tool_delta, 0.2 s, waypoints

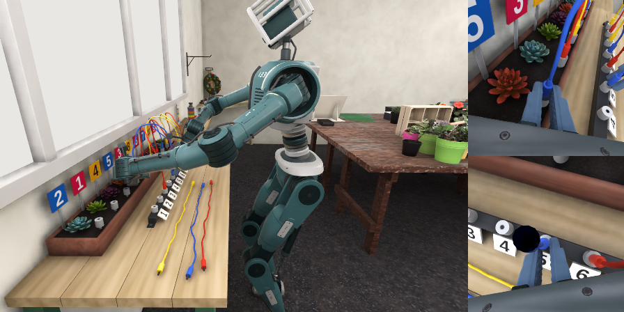R -248 412 978, -42 87 -25, -52 0 86, 12. L -365 375 854, -25 47 85, 96 1 28, 11. Base. Camera 466, 0 33 94, 100 -1 0

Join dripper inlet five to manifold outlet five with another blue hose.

R500500499500500500510 L501500499500501500510 B500500500
